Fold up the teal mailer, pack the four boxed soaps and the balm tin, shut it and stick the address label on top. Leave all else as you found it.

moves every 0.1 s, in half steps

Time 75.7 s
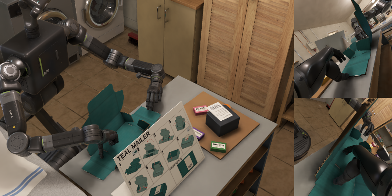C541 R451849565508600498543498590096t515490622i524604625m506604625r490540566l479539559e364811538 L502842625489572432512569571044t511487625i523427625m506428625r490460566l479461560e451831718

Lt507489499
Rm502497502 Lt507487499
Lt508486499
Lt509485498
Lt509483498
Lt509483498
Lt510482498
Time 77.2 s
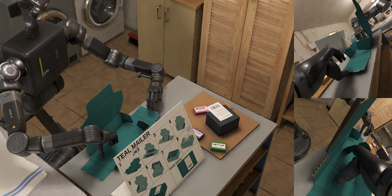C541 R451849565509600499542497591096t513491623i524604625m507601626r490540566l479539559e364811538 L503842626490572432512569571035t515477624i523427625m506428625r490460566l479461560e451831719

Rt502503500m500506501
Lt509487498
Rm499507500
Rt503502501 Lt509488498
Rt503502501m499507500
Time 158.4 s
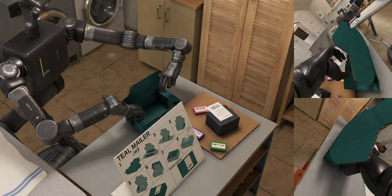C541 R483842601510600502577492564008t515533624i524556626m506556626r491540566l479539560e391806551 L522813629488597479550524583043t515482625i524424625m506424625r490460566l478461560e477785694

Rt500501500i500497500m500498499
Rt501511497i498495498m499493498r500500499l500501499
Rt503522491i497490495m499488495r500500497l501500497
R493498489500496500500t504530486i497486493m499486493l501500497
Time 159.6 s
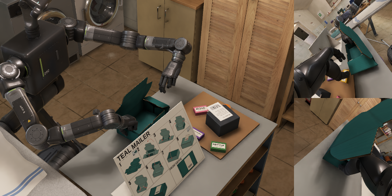C541 R474842582509599504560491579003t516536624i524554625m509554625r490541558l479540552e382805543 L522813629488597479550524583043t515482625i524424625m506424625r490460566l478461560e477785694

R469498444500488500500r500501499l500501499
R474502456500490500500
R486508477
R496512496m504488493r499501499l500501499
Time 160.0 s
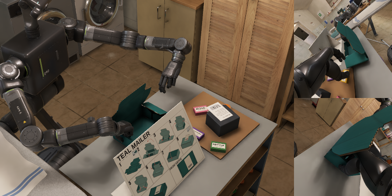C541 R470843573510599505555491583003t516536624i523555625m501553625r490542557l478541552e378804541 L521813628488597479550524583043t515482625i524424625m506424625r490460566l478461560e477785694

hold
R498512500500500502500
hold
hold
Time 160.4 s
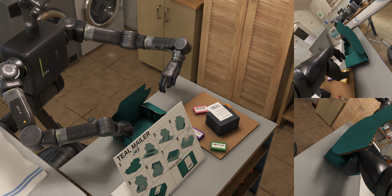C541 R470843573510599505555491583003t516536624i523555625m504553625r490542556l478542551e378804541 L521813629488597479550524583043t515482625i524424625m506424625r490460566l478461560e477785693

R496512502t501527488i497485493m501487493r500501500 L492518497481488508500t500502500i500499500m500499500
L486538495463476517500
L484554497452468524500m500499500
L482552496450470524500
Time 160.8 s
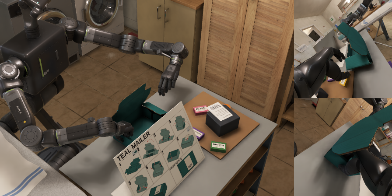C541 R470843573510599505555491583003t516536624i523555625m505553625r490543556l478542551e378804541 L519819627483590459537544582046t515484625i524423625m506423625r490460566l478461560e474798702

L479554492452474520500
L477558488455480516500
Rt500527488 L477562484457484514500e453578510
L476560480461488511500
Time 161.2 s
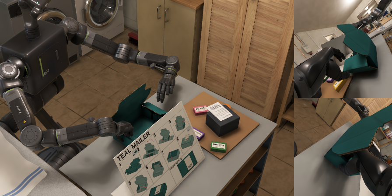C541 R470843573510599505555491583003t516536624i523555625m505553625r490543556l478542551e378804541 L515829624482570431518571568046t515484625i524423625m506423625r490460566l478461560e465817708

L472544472473496508500
L467518467484504503500
L465494463496514500500
Rt499527488 L467482465506520497500
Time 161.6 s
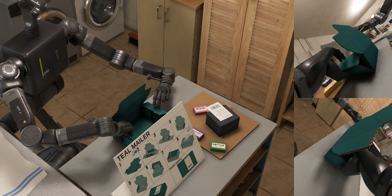C541 R470843573510599505555491583003t516536624i523555625m505553625r490543556l478542551e378804541 L510835618479560423516580558046t515484625i524423625m506423625r490460566l478461560e461823705

L469480463519526492500
L471488466529530487500
L477498472535528485500t500499499
L484508481537524483500
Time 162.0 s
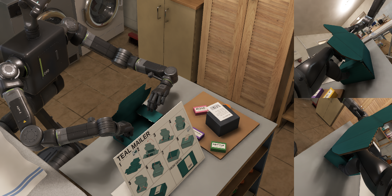C541 R470843573510599505555491583003t516536624i523555625m505553625r490543556l478542551e378804541 L504833611470573439533568565047t515485625i524423625m506423625r490460566l478461560e466815697

L489516489536518481500t500498499
L489516489536514479500
Rt498527488 L491518491536510479500t501498500
L491516491532510479500t501499501
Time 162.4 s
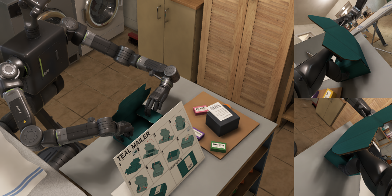C541 R470843573510599505555491583003t516536624i523555625m505553625r490543556l478542551e378804541 L502837610476589462548545576046t515484624i524423625m506423625r490460566l478461560e469808692

L494510495521506484500
hold
hold
hold
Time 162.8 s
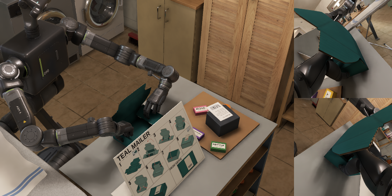C541 R470843573510599505555491583003t516536624i523555625m505553625r490543556l478542551e378804541 L502839610481594471553534578047t515484625i524423625m506423625r490460566l478461560e470806691

hold
Rt497526488 Lt500498500
L500500500
L500500498
hold
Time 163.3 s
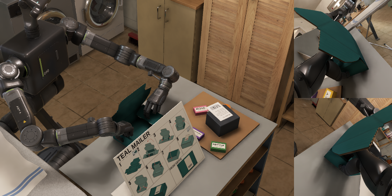C541 R470843573510599505555491583003t515536624i523555625m505553625r490543556l478542551e378804541 L502839610481594471552534578046t515484625i524423625m506423625r490460566l478461560e470806691

hold
hold
L498500500507502493500t500499500i500505500m500505500
L498504500515502485500e506486505
L498506502520502478500i500505500m500499500
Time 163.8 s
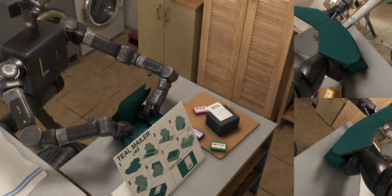C541 R470843573510599505555491583003t515536624i523555625m505553625r490543556l478542551e378804541 L502840610487597478555526579042t515484625i524427625m506426625r490460566l478461560e471805691

L498508502522502478500i500505500
L498512502524504476500t500494499i500503499m500503499
L496518500528504472500t500492499m500506499r500500498l501500498
Rt496526488m500486492 L496524500529504469500t500493499i500503499m500506499r500500497
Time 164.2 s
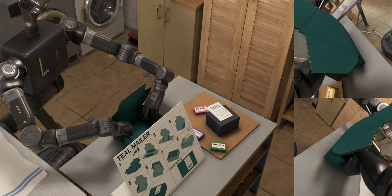C541 R470843573510599505555491583003t515536624i523555625m505553625r490543556l478542551e378804541 L503843610504600495559502580033t515477624i524430625m506429624r490460565l479461559e472802691

L496520498527504470500t500495499i500503500m500504500l500500498
Rt496526489m499487493 L498514500518502480500i500503500m500503500
Rm497489495 Lt500497500i500503500l500499499
Lt500496500i500503500m500503500
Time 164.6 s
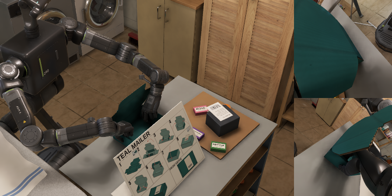C541 R470843573510599505555491583003t515536624i523555625m508553625r490543556l478542551e379804541 L503845610516599506560486579027t515474624i524433625m506432624r490460563l478460557e472801689

L500502502500500500500t500495500i500504500m500503500r500500499l501500499
Rm497488493 Lt500493499i499505500m500504500
Lt501491498i499505499m500505499r500500498l500500498
Lt501489498i499506499m500505499
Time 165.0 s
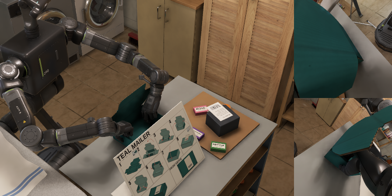C541 R470843573510599505555491583003t514536624i523555625m505553625r490543556l478542551e378804541 L503845610516599506560485579022t515473624i523436625m506436624r490459562l479460556e472801689

Rm500486492 Lt501487497m500505499r500500498
Lt501486496i500505499
Lt501484496i500505499m500504499
Rm498487493 L500498502t501483495i500505499m500504499r500500498l500499499
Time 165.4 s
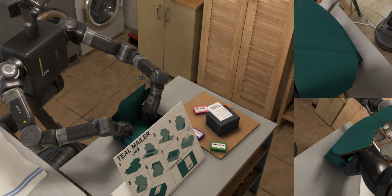C541 R470843573510599505555491583003t515536624i523555625m507553625r490543556l478542551e378804541 L503845611516598507560485578017t515471624i523440625m506440624r490458561l478460555e472801689

Lt502482495
Lt502481494i499504499m500503499
Rt498526489m502485491 Lt502479493i499505498m500504498l501500499
Lt502478493i499506498m500504499
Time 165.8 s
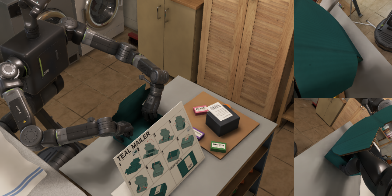C541 R470843573510599505555491583003t514536624i523555625m505553625r490543556l478542551e378804541 L503845611516598507560485578013t515470624i523443624m506442623r490457560l479459554e472801689

Lt502477492
Rm499487493 Lt502476491m499503499r500501499l500500499
Lt502475491
Rm497488494 Lt503474490m500503498r500500498l500499499
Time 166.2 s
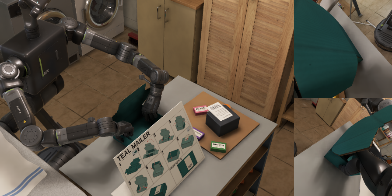C541 R470843573510599505555491583003t515535624i523555625m509553625r490543556l478542551e379804541 L503845611517598507560485578010t515469624i523445623m506444623r490456560l478459553e472801689

Lt503473490i499504499
Lt503472489i499505498m500503499l500499499
Lt503472488m500503499
L498500500493498507500l500500499
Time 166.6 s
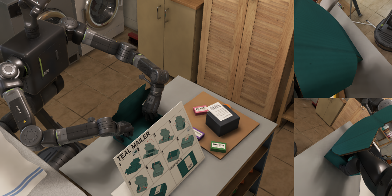C541 R470843573510599505555491583003t515535624i523555625m508553625r490543556l478542551e378804541 L503845611517598507560485578007t516468623i522446623m506445622r490455559l478458552e472801689

Ri498486494m497487493 L500498502483498516500
L502496504476498522500i500503499
Ri497486494m498486492 L503496506474498524500r500501499
L505496508472498527500t502471487
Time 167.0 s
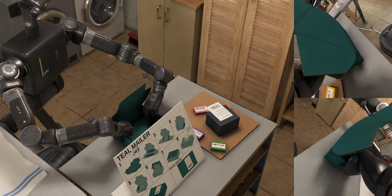C541 R470843573510599505556491583003t515535624i524555625m508553625r490543556l478542551e378804541 L503844611505600492561503579008t516469624i523446623m506445622r490455558l478458551e472803691

L505496508472498527500
Rt498526489m496488493 L505498508472498527500t502472488
L503498506474498526500t502470487i499507498m499506498
L503498506474498528500
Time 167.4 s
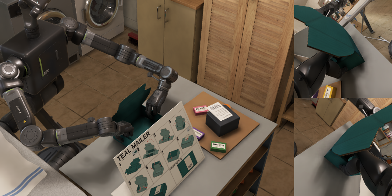C541 R470843573510599505555491583003t515535624i524555625m507553625r490543556l478542551e378804541 L504843612490596475559526576005t515465623i523446624m506445623r489455558l478458551e470806692

Rm498486492 L503498506474498528500m499508498
L503498506474500526500m500508497
L502496504474500524500t503472488i499508497m500509496
L500494504478500522500m500510495
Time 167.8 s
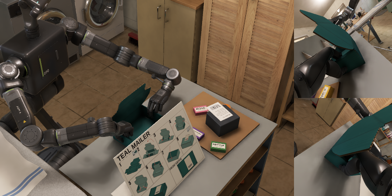C541 R470843573509599505555491583003t514535624i524555625m506553625r490543556l478542551e378804541 L504843612475587458553548570005t515464623i524444625m506443625r490456558l478458551e469807690

Li498510496
L498494500t503474488r500501498
hold
L498494500496500502500
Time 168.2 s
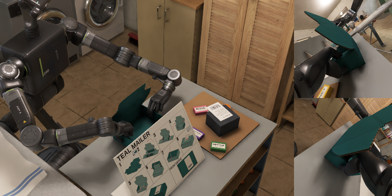C541 R470843573510599505555491583003t514535624i524555625m506553625r490543556l478542551e378804541 L504843612473586457551551569006t515464623i524443625m507443625r490457556l478458551e469807689

L498496500496500502500
L496498500504502496500
L496500498511504489500
L494500499517506484500
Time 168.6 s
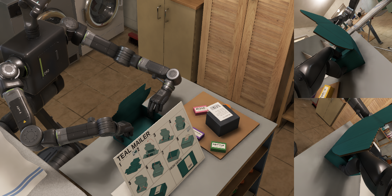C541 R470843573509599505555491583003t514535624i524555625m506553625r490543556l478542551e378804541 L504843612477589462555545571005t515464623i523444625m507443625r490457556l478458551e469807689

L494504497519506484500m499511494
L494508495527504484500
L493512493533502483500t503474489i498513495m499513493e507480493
L491516493535500485500e507480489
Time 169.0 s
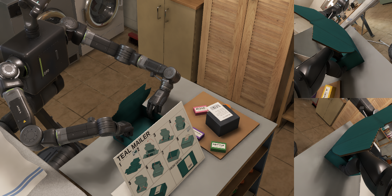C541 R470843573510599504555491583003t514535624i523555625m506553625r490543556l478542551e378804541 L505843612487597477560526576004t515462622i525443625m507443625r490458553l478458551e471804689

L492520495531500487500
Rt499526489m499485491 L492522495t503476489m498515492
L494522497514502499500t503476489i496514494m498514493
hold
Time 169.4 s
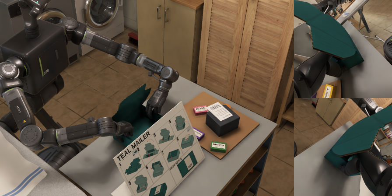C541 R470843573510599504556491583003t514535624i523555625m508553625r490543556l478542551e379804541 L505843612493599485560516578004t515462623i525444625m507442625r490458551l478458551e471802689

Rt499526489m497486492
hold
hold
L494518499t502486495i498508497m499508496r500500501
L494512499t500499500i500501500m500501500
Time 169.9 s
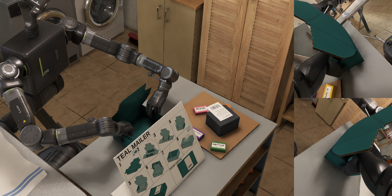C541 R470843573510599504556491583003t514535624i524555625m507553625r490543556l478542551e379804541 L505843612493599485560516578004t515462623i525444625m507442626r490458551l478458551e472802689

L494506499t500501500i500499500m500499500r500500501
L494500499i500498500m500498500r500500501
L494496499t500501500i500498500m500498500
L496492500t500501499i500497500m500497500
